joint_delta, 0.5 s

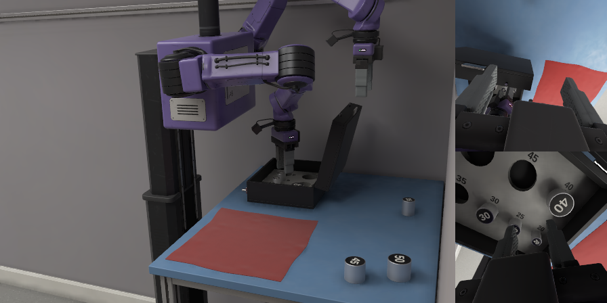R joints 96 -1 65 115 63 77 -126, 249 73 101, 0 1 -100, 66 -75 0, 43. L joints 150 -8 34 83 12 -80 60, 492 2 363, 0 0 -100, 0 -100 0, 94. Torso joints 819. Base. Camera 667 -1396 608, -37 89 -28, 93 37 -5

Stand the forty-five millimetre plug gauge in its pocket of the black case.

R564777428605504467483508 L501500501497503494502500 T497 B500500500
